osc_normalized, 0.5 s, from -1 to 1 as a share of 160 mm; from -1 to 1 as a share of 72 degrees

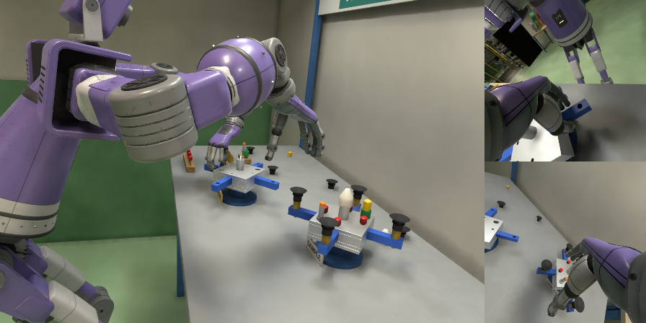R 433 -369 251, 0 0 -100, 100 0 0, 96, tips 15 -12 123, 21 106 124, 4 106 125, -13 107 122. L 472 17 92, 0 -1 -100, 91 41 -1, 32, tips 15 -23 124, 24 -70 126, 7 -70 125, -10 -40 65. Base. Camera -81 -939 468, 53 79 -31, 84 -54 6

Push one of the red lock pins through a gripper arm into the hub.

[0.000, 0.000, 0.000, 0.000, 0.000, 0.000, -1.00, 0.000, 0.000, 0.000, 0.000, 0.000, 0.000, 0.000, 0.000, 0.000, 0.000, 0.000, 0.000, 0.009, 0.147, 0.307, 0.000, 0.007, 0.186, 0.33, 0.000, 0.000, 0.000, 0.000, 0.000, 0.000, 0.000, 0.000, 0.000, 0.000, 0.000, 0.000, 0.000, 0.000, 0.000]
